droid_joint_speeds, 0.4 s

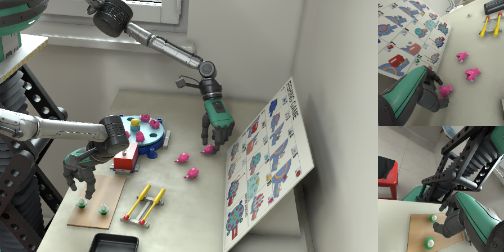R joints 47 53 -87 100 -85 74 67, 253 -182 835, 1 1 -100, -89 46 0, 20, tips 15 23 124, 16 71 125, 6 43 74, -10 40 66, -21 39 60. L joints 38 19 -41 48 74 -51 -51, 536 132 804, -11 -9 -99, -62 78 0, 22, tips 15 -21 124, 15 -72 125, 6 -43 74, -10 -40 66, -22 -39 60. Torso joints 398. Base. Camera 597 -1025 1549, -9 86 -51, 99 14 5

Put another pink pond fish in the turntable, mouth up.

[0.00, 0.00, 0.00, 0.00, 0.00, 0.00, 0.00, 0.79, 0.000, 0.000, 0.000, 0.000, 0.000, 0.000, 0.000, 0.000, 0.000, 0.000, 0.000, 0.000, 0.000, 0.000, 0.000, 0.00, -0.02, 0.00, -0.04, 0.00, 0.02, -0.02, 0.86, 0.001, -0.011, 0.000, 0.000, 0.013, 0.000, 0.000, 0.000, 0.000, 0.000, 0.000, 0.000, 0.000, 0.000, 0.000, 0.000, 0.000, 0.000, 0.000]
